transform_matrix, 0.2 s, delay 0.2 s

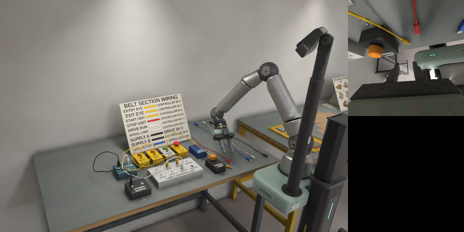R 303 220 99, -74 16 -66, -21 -98 -1, 36. Base. Camera -738 1179 882, 79 -47 -39, -50 -87 3
matrix: 0.642 -0.213 -0.736 0.303 -0.135 -0.977 0.165 0.220 -0.755 -0.006 -0.656 0.099; gripper: 0.036
base: 0.000 0.000 0.000

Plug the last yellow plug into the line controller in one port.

matrix: 0.604 -0.205 -0.770 0.300 -0.126 -0.979 0.161 0.216 -0.787 -0.001 -0.617 0.062
